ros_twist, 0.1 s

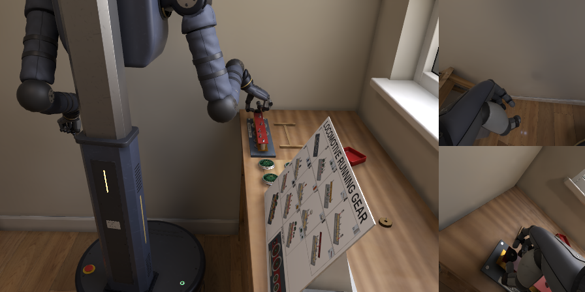R 368 -421 809, 0 0 -100, 26 -97 0, 18, tips 17 24 106, 17 70 108, 7 44 74, -10 40 65, -21 40 58. L 204 317 706, 0 0 -100, -70 -72 0, 10, tips 15 -29 124, 15 -64 126, 6 -44 74, -10 -40 66, -22 -39 59. Base. Camera -1017 -492 1418, 86 14 -49, 17 -99 1

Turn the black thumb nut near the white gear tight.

right_twist: {linear: {x: 0.005, y: -0.002, z: 0.003}, angular: {x: 0.01, y: -0.03, z: 1.36}}
right_gripper: {position: 0.018}
right_thumb: {thumb_x: 0.000, thumb_y: 0.000, thumb_z: 0.000}
right_index: {index_x: 0.000, index_y: 0.000, index_z: 0.000}
right_middle: {middle_x: 0.000, middle_y: 0.000, middle_z: 0.000}
right_ring: {ring_x: 0.000, ring_y: 0.000, ring_z: 0.000}
right_little: {little_x: 0.000, little_y: 0.000, little_z: 0.000}
left_twist: {linear: {x: 0.000, y: 0.000, z: 0.000}, angular: {x: 0.00, y: 0.00, z: 0.00}}
left_gripper: {position: 0.010}
left_thumb: {thumb_x: 0.000, thumb_y: 0.000, thumb_z: 0.000}
left_index: {index_x: 0.000, index_y: 0.000, index_z: 0.000}
left_middle: {middle_x: 0.000, middle_y: 0.000, middle_z: 0.000}
left_ring: {ring_x: 0.000, ring_y: 0.000, ring_z: 0.000}
left_little: {little_x: 0.000, little_y: 0.000, little_z: 0.000}
cmd_vel: {linear: {x: 0.000, y: 0.000}, angular: {z: 0.00}}
